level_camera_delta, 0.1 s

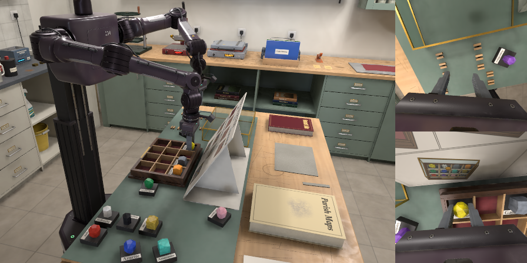R -17 617 1087, 0 100 0, -25 0 -97, 31. L 9 550 1404, 0 100 0, -54 0 -84, 50. Base. Camera 673, 1 45 89, 100 -2 0

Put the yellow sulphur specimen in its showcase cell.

R500502500500500500515 L500500500 B500500500
